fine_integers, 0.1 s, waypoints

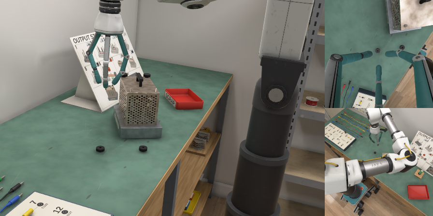R 484 -81 212, 0 0 -100, -99 14 0, 37, tips 0 -25 200, 21 12 199, -22 12 199. Base. Camera 8 906 560, 27 -89 -36, -94 -32 9
48383,-8062,21191,-20611,23643,15,3673,0,-2511,19987,2112,1243,19944,-2152,1208,19917,0,0,0

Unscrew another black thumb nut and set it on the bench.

50311,-18813,21617,-7786,30437,-16,3726,0,-2529,20007,2146,1272,19954,-2175,1233,19969,-2,21,2
